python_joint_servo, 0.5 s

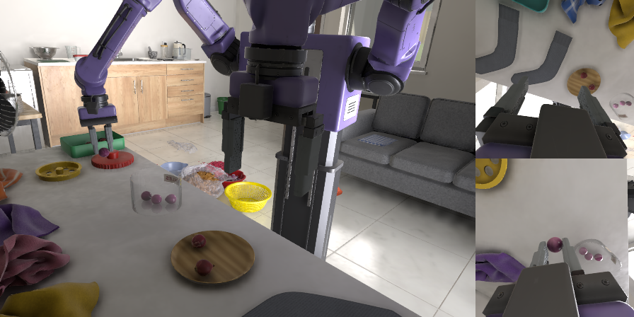R joints 142 12 -20 105 22 -45 96, 455 -402 916, -2 7 -100, -90 43 5, 29. L joints 132 12 21 62 2 -89 38, 625 240 1074, 0 0 -100, 0 -100 0, 94. Torso joints 760. Base. Camera 963 430 1234, -77 -54 -35, -58 81 5
right.servo_j([2.478, 0.216, -0.349, 1.834, 0.378, -0.783, 1.678])
right.gripper.move(0.029)
left.servo_j([2.304, 0.217, 0.362, 1.087, 0.029, -1.550, 0.671])
left.gripper.move(0.094)
torso.move(0.760)
base.move(0.000, 0.000, 0.000)

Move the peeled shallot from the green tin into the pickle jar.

right.servo_j([2.580, -0.068, -0.063, 2.067, 0.548, -0.586, 1.916])
right.gripper.move(0.028)
